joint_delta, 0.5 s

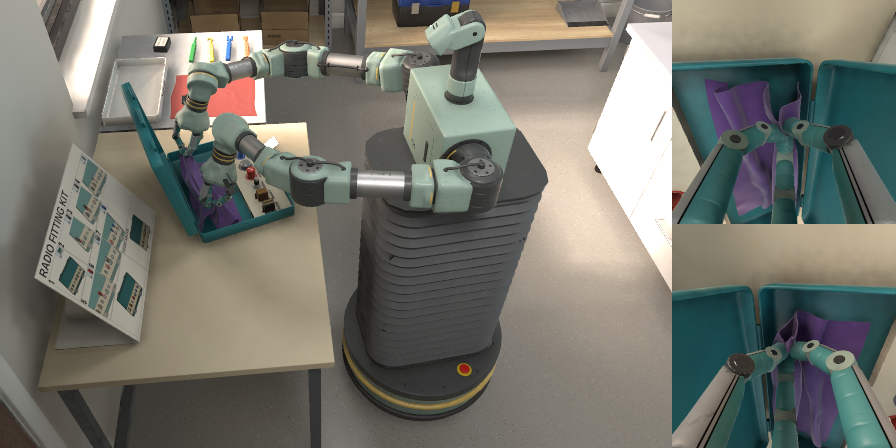R joints 81 37 -73 63 -133 91 15, 700 -306 80, 34 8 -94, -90 29 -31, 0, tips 0 -3 148, 9 10 147, -5 5 149. L joints 90 -8 -93 53 -138 99 76, 642 -79 78, 33 8 -94, 68 67 30, 0, tips 0 8 146, 1 -6 143, -8 -3 147. Torso joints 296. Base. Camera 561 1130 1259, -14 -67 -73, -98 20 2

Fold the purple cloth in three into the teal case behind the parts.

R492514436512515592468538t500526482i472479477m533478469 L453501516512563534483506t500486492i489512491m521511485 B500500500
